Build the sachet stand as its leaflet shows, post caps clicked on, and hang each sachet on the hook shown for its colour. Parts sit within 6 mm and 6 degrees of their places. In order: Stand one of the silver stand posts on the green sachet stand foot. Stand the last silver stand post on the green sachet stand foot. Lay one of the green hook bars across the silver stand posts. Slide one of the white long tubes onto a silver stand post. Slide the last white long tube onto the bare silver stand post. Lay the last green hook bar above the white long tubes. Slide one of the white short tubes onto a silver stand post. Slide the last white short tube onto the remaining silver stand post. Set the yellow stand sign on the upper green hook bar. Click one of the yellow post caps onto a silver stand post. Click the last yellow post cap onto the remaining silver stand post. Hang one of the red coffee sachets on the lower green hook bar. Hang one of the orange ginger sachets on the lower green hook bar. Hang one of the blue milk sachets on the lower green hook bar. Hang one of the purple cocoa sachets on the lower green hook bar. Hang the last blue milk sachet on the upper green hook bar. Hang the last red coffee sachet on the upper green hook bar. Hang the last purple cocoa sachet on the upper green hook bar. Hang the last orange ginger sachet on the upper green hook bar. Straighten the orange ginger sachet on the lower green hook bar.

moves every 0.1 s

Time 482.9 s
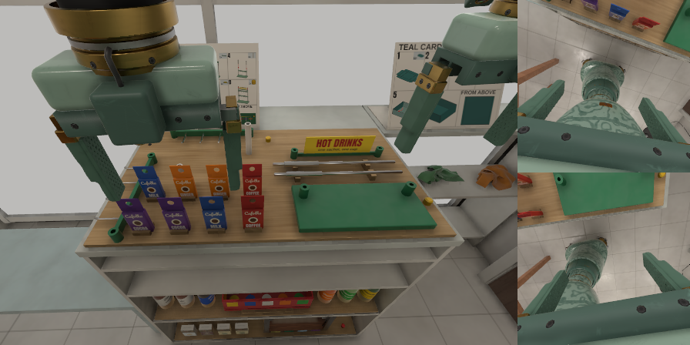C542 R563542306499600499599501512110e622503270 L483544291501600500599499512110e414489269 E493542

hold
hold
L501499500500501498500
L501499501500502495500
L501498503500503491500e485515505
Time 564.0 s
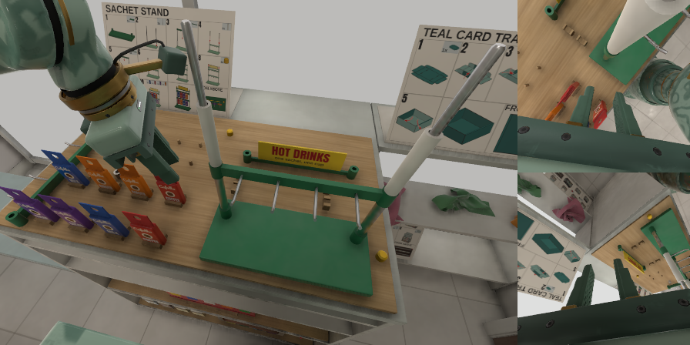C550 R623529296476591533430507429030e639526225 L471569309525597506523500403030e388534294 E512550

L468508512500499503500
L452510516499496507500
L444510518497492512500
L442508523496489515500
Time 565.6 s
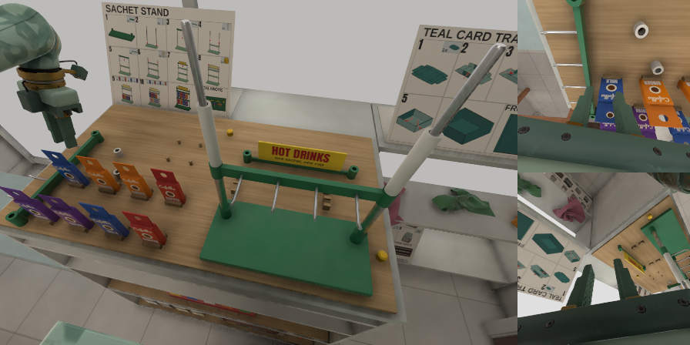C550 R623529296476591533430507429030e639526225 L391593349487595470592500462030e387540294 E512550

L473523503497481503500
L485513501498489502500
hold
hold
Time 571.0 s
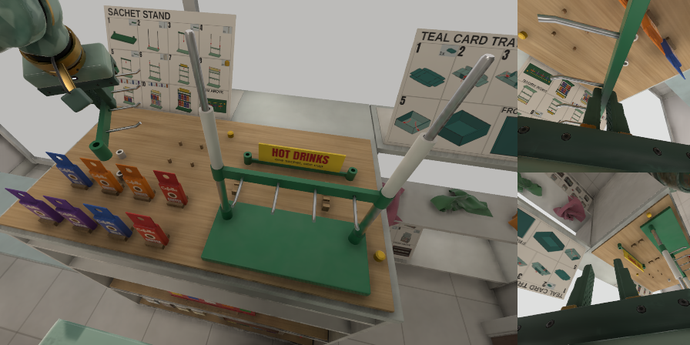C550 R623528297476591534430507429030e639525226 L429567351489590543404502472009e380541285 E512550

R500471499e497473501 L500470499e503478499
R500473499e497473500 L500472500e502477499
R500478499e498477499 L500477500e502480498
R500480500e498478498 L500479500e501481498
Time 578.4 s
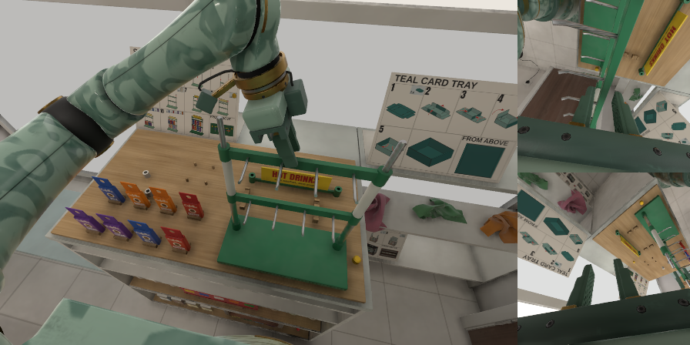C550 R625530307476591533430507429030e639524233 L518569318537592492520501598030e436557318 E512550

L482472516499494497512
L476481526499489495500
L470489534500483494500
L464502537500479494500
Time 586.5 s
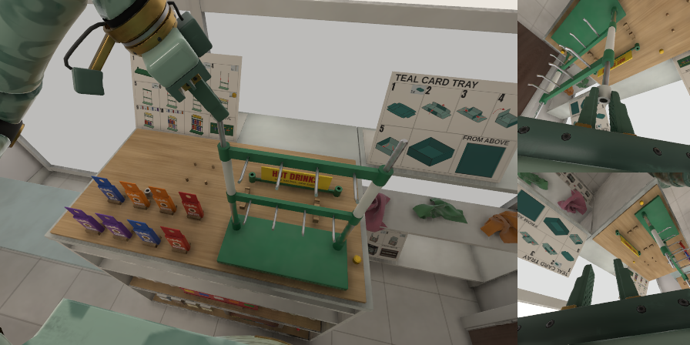C550 R625529307476591533430507429030e639523233 L490553324541589519457500590017e410548312 E512550

hold
L500500500
L500500500
L500502500
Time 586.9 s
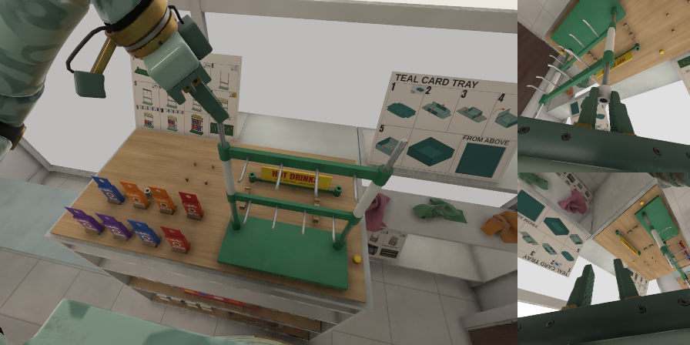C550 R625529307476591533430507429030e638523233 L490553324541589519457500590017e410549312 E512550

L500509499
L500519499
L500526500
L499528500
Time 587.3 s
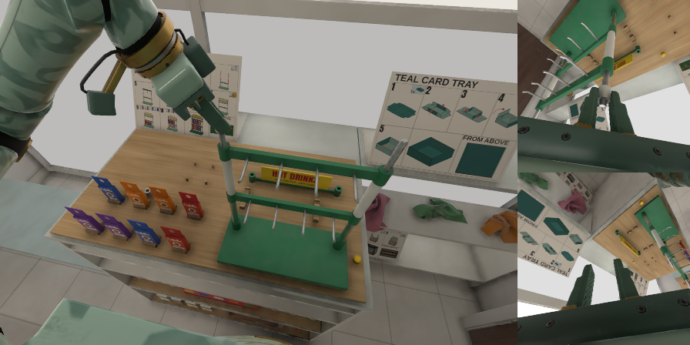C550 R625529307476591533430507429030e639523233 L490560324541589519457500590017e409555310 E512550

L499522500
L500514499500500501514
L500507499
hold
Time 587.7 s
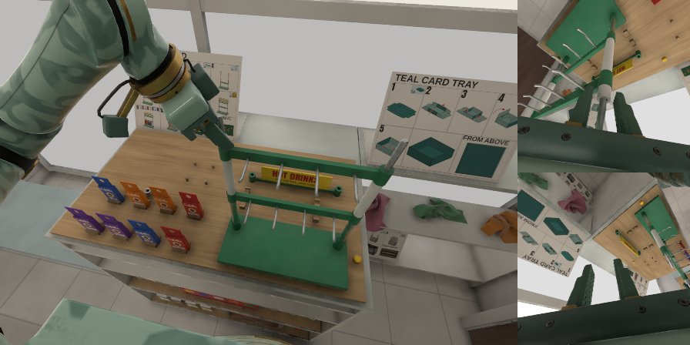C550 R625529307476591533430507429030e639523233 L490567324540589519457500590031e409560308 E512550

hold
hold
hold
L495488497
L490478495
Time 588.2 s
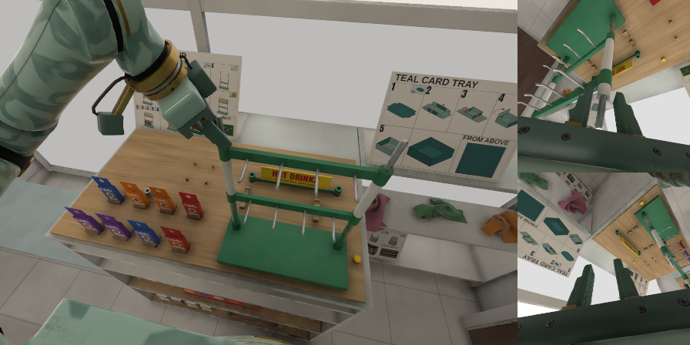C550 R625529307476591533430507429030e638523233 L488564323540589519457500590031e408559308 E512550

L486480497500499500500
L484492501500498501507e490494495
L478508509499495503500
L471522515497493504500
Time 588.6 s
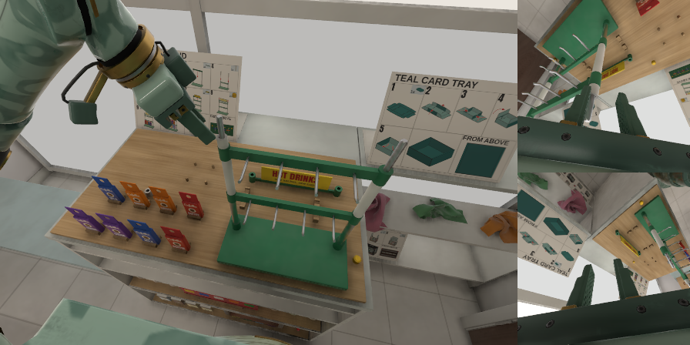C550 R625529307476591533430507429030e638523233 L481563326537591521452499588038e403555306 E512550

L465532520496490505500
L463536521496488507500
L463539521496487507500
L464540521495486507500e488515482
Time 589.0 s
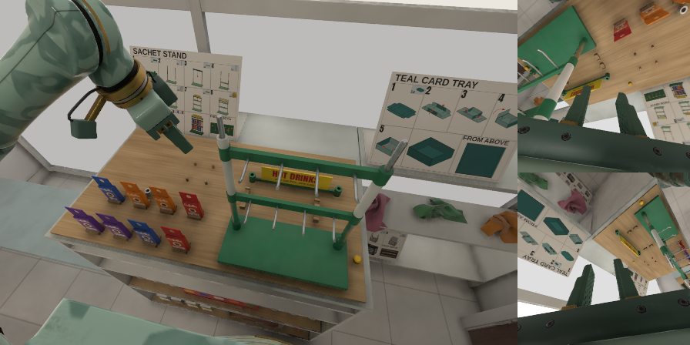C550 R625529307476591533430507429030e639523233 L466579334526595520438501579038e394561298 E512550

L465541521494484507500
L465541521493483508500
L465541520493482508500
L465542519492481507500
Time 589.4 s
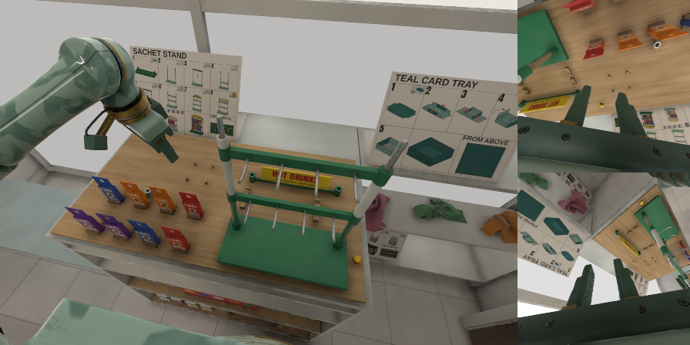C550 R625529307476591533430507429030e639524233 L451596343512598514421501561038e392566293 E512550

L466542519491480507500
L466542518490478507500
L466541517489476506500
L467541516488474505500e512512505
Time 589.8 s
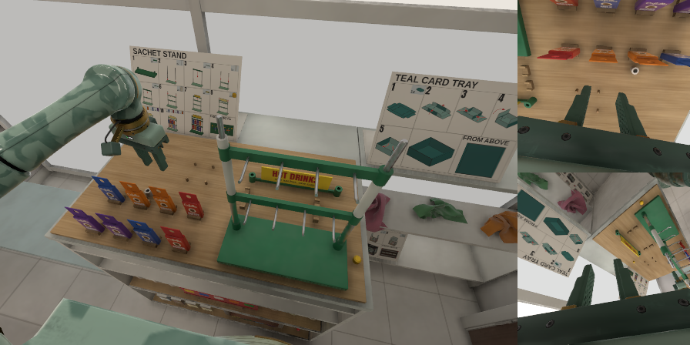C550 R625529307476591533430507429030e639524233 L437614350501600499406502533038e393569292 E512550

L466540516487472504500
L467539515486470503500
L469535513485468501500
L472531511485468500500
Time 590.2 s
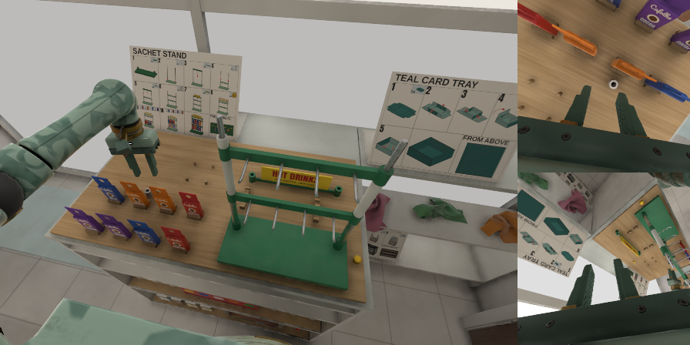C550 R625529307476591534430507429030e639523233 L424629356504597478401502490038e401573297 E512550

L478522508488472499500
L484514505491479498500
L492506503496488499500
hold
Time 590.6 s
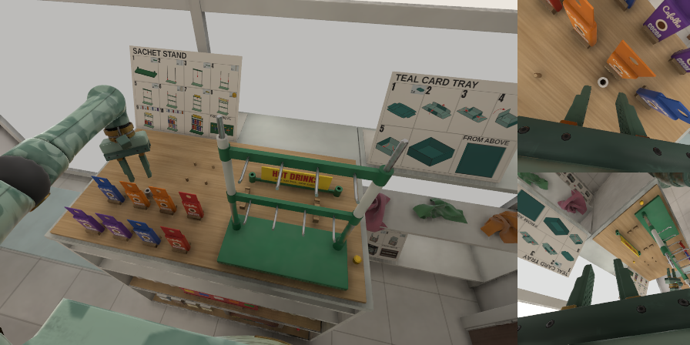C550 R625529307476591533430507429030e639523233 L418635358513594469407501465038e409572303 E512550

hold
hold
L502513497500501500500
L503525493
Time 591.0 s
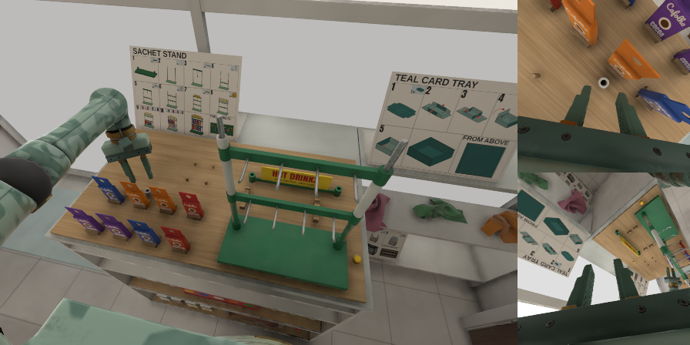C550 R625529307476591533430507429030e639523233 L418638357513594469406501465038e409573303 E512550

L504529491
L503524491
L502518493
L502512495
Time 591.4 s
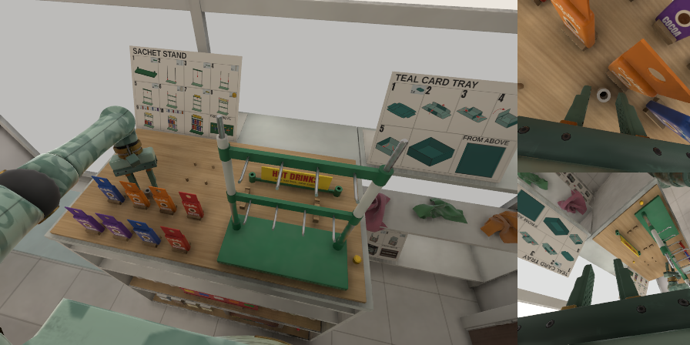C550 R625529307476591533430507429030e639523233 L420648354513594469406501465038e410577301 E512550

L501506498
hold
hold
L500499500500500500462
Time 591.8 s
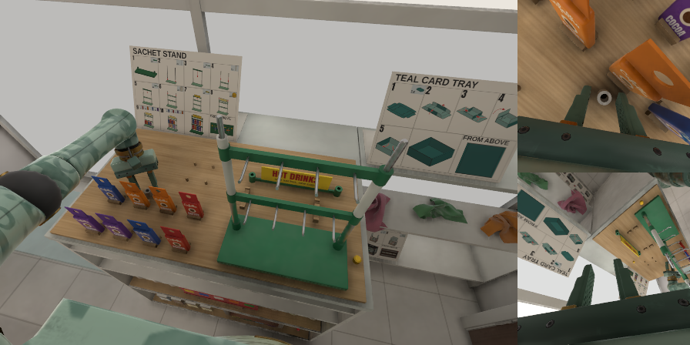C550 R625529307476591533430507429030e639523233 L420649353513594469406501465038e411578301 E512550

hold
hold
hold
L500498499
L500488499
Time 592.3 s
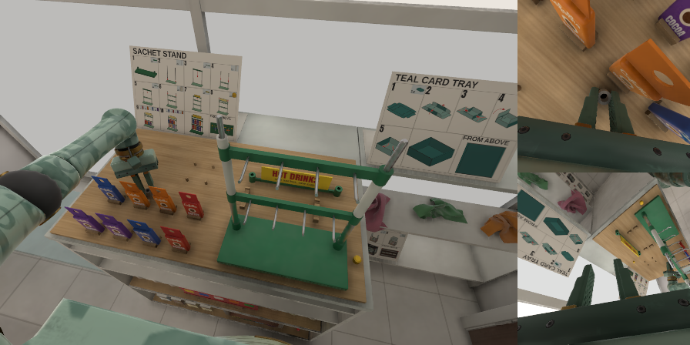C550 R625529307476591533430507429030e639523233 L420648353513594469406501465017e411578301 E512550

L501476499
L506467499500498500500
L514464498500495499500
L528464496500492499500
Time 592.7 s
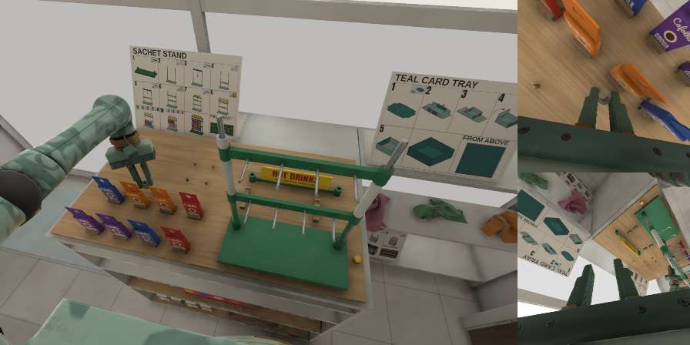C550 R625529307476591533430507429030e639523233 L422637353513594470407501463017e405575299 E512550

L540465495499489499500
L549467493499487500500
L552469493499486500500
L554471492500487499500
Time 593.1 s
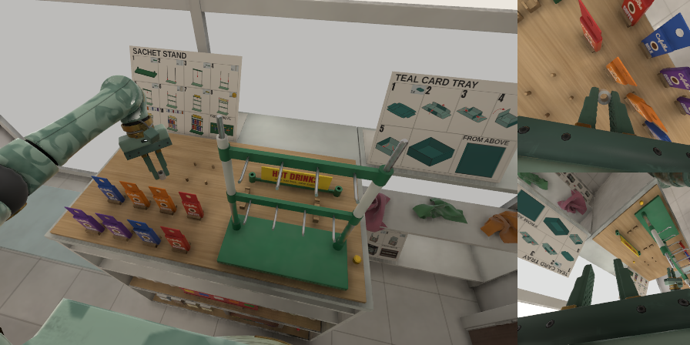C550 R625529307476591533430507429030e639523233 L441623351517595473415500447017e402571299 E512550

L554472493500487499500
L554472492499488499500
L554471492499489499500
L553470491500489500500
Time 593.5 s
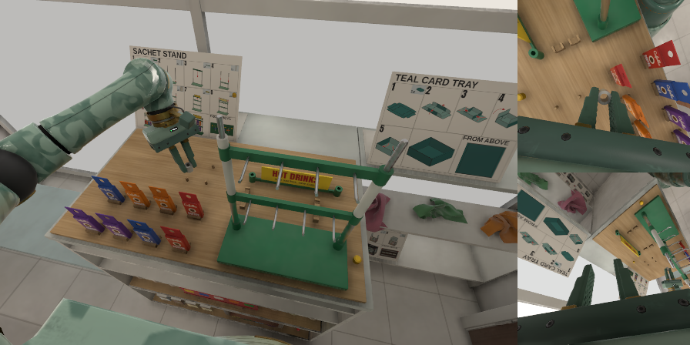C550 R625529307476591533430507429030e639523233 L463611348522595476425501434017e406568304 E512550

L552470491500490500500
L551470490500491499500
L550470490500491499500
L550469489500492500500
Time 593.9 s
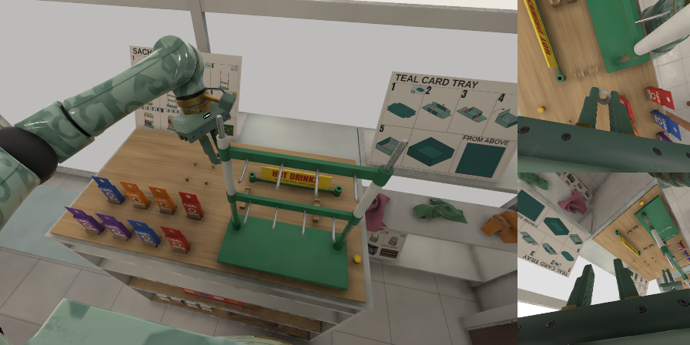C550 R625529307476591533430507429030e639523233 L484599344525595479435500424017e415563311 E512550

L549468488500492500500
L549468487500493499500
L548467487500494499500
L547467486500495499500e535481512
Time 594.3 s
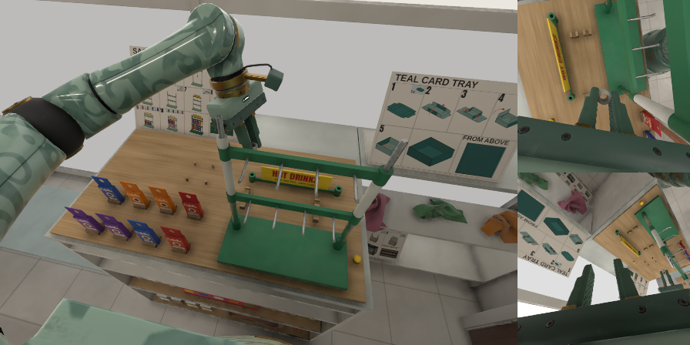C550 R625529307476591533430507429030e639523233 L504586339527595482443500418017e428555317 E512550

L546467484500495499500e536481510
L546467482500496500500
L545466481500497500500
L545466480500497499500
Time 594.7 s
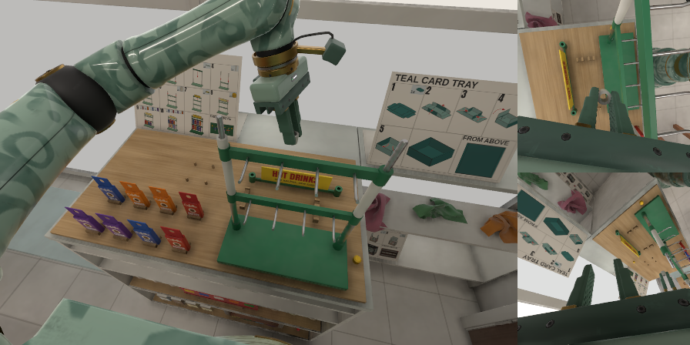C550 R625529307476591533430507429030e639523233 L524572332527595483448500414017e443545321 E512550

L544467478
L543467476500499499500
L542467474
L541468471500500499500
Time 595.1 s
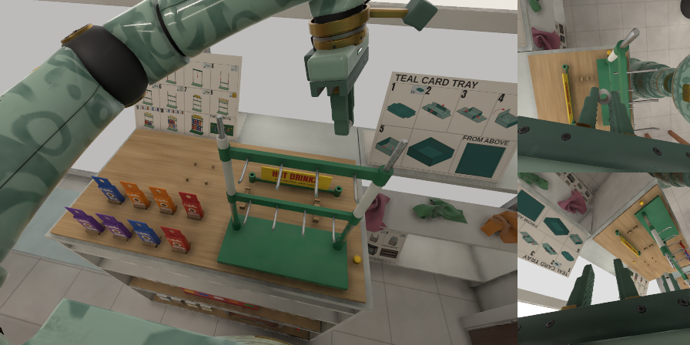C550 R625529307476591533430507429030e639523233 L542559322528595484450500413017e460533320 E512550

L538471469
L531476472500501499500
L523483478
L512491488499501499500
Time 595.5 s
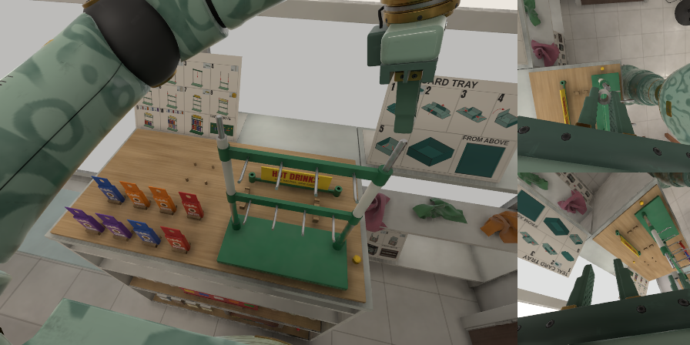C550 R625529307476591533430507429030e638524233 L555549311528594483449500414017e472524315 E512550

L504496496
hold
L499500500
hold
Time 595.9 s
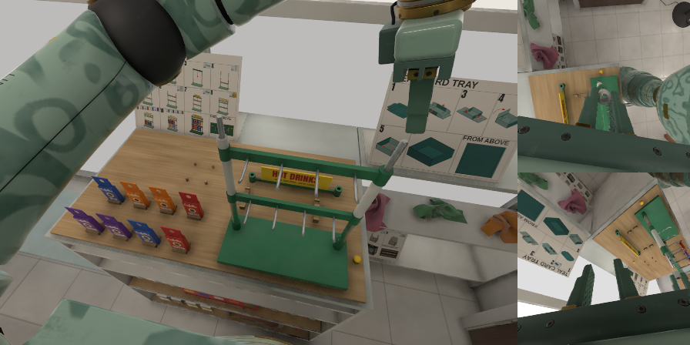C550 R625529307476591533430507429030e639524233 L556548309529594482448499414017e473524315 E512550

hold
hold
L499500499
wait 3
L498507498
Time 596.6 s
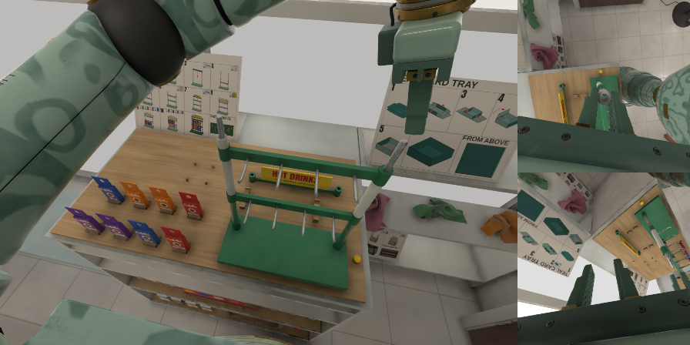C550 R625529307476591533430507429030e639524233 L556548309529594482448499414017e473524315 E512550

L498513497500500499500e495516504
L498514498
L499511499
hold
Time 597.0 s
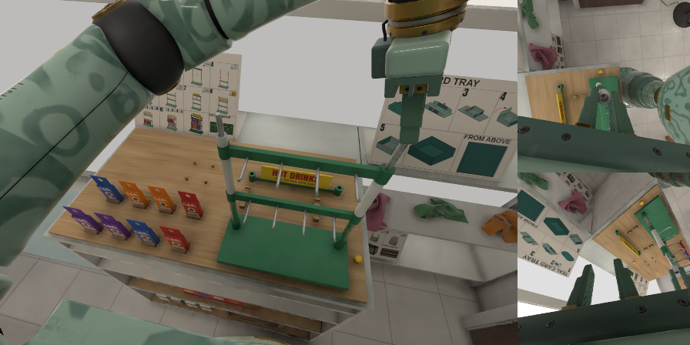C550 R625528307476591533430507429030e638523233 L555552308530594482449500414017e472528315 E512550

L500502499
hold
hold
L499510500
